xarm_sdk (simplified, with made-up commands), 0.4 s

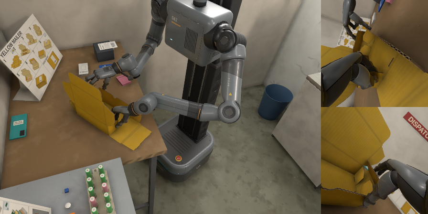R 509 -226 892, 52 -21 -83, 82 -14 55, 88, tips 17 -4 124, 28 100 125, 6 100 125, -13 40 67. L 543 4 832, 52 -2 -86, -14 98 -11, 0, tips 15 -40 122, 24 -54 125, 6 -54 124, -13 -54 120. Base. Camera 908 673 1743, -48 -49 -72, -75 66 5
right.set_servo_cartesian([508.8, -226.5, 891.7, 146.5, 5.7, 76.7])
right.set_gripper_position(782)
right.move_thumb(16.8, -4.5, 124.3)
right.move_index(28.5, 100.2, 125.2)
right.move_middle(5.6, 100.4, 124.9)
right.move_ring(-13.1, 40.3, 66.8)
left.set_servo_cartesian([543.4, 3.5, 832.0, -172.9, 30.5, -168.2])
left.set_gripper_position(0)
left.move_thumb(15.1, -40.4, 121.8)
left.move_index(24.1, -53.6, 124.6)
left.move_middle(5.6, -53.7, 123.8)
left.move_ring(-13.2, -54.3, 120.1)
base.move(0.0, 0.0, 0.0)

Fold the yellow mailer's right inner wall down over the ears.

right.set_servo_cartesian([515.9, -208.9, 885.8, 149.8, 10.1, 96.3])
right.set_gripper_position(349)
right.move_thumb(17.6, 25.7, 124.5)
right.move_index(27.6, 80.4, 126.8)
right.move_middle(5.6, 84.4, 124.9)
right.move_ring(-13.2, 40.3, 61.5)
left.set_servo_cartesian([543.2, 6.0, 820.8, -173.7, 29.5, -168.5])
left.move_thumb(20.8, -65.0, 110.8)
left.move_index(22.1, -34.6, 115.5)
left.move_middle(5.6, -46.6, 120.8)
left.move_ring(-13.2, -51.8, 118.8)
